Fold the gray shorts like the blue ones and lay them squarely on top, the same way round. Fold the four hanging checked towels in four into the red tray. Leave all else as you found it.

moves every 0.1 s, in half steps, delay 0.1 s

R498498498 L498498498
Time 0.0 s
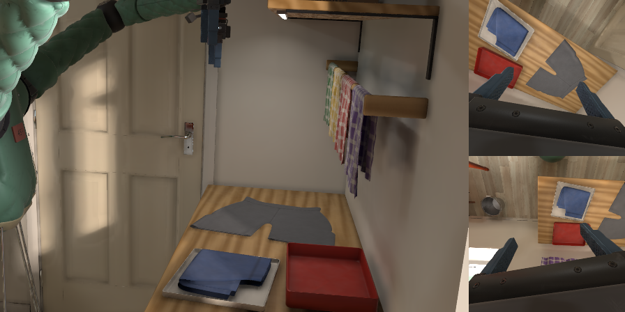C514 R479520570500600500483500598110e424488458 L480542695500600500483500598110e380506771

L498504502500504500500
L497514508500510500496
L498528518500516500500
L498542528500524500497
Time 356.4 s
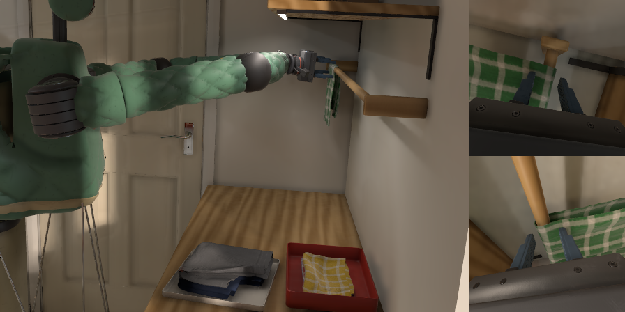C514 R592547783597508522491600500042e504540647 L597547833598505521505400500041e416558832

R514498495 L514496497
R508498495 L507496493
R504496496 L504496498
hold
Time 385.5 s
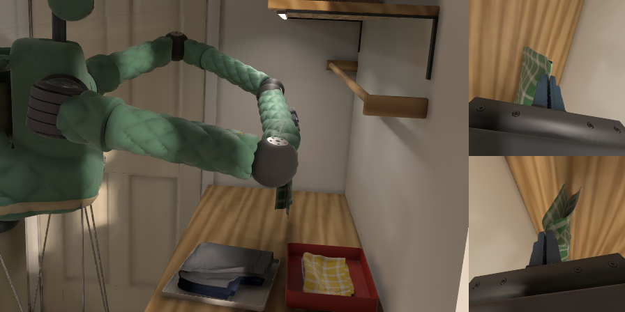C514 R547613699538590523408537509002e516584564 L552616748538591514592463491002e434532818

R512514453500500504500 L510514453500500504500
R507510465500500504500 L507508463
R504506476 L504504476500500502500e534502475
R501502486 L501502486
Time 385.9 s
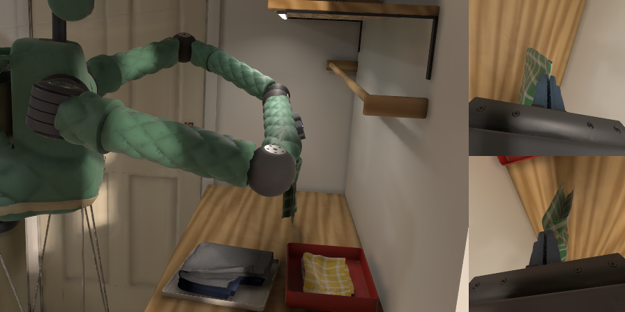C514 R549617691536591523407535509002e514587555 L555619740536592514593465491002e442533813

hold
hold
R498496498
hold
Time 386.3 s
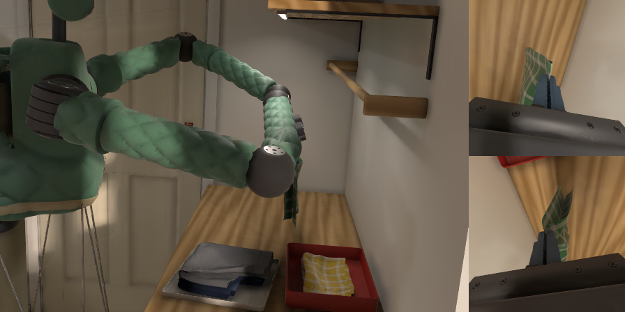C514 R549617690536591523407535509002e514587554 L555619739536592514593465491002e444532811

hold
L500494498
R500496498
hold
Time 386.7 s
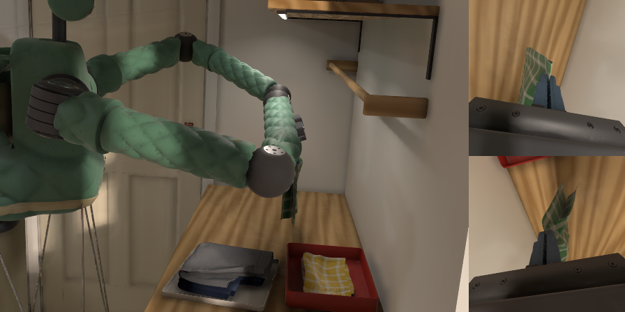C514 R550617689536591523407535509002e514587554 L555619739536592514593465491002e444532811

hold
hold
hold
hold
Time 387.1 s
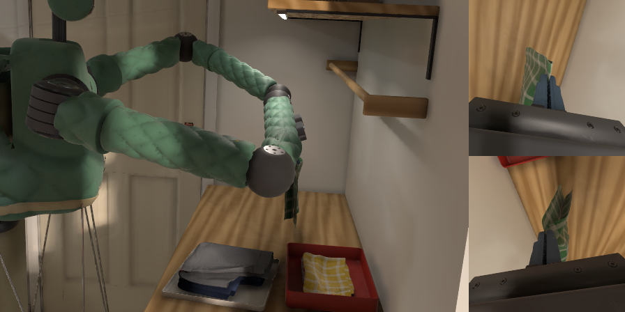C514 R550617690536591523407535509002e514587554 L555619739536592514593465491002e444532811

hold
hold
hold
hold
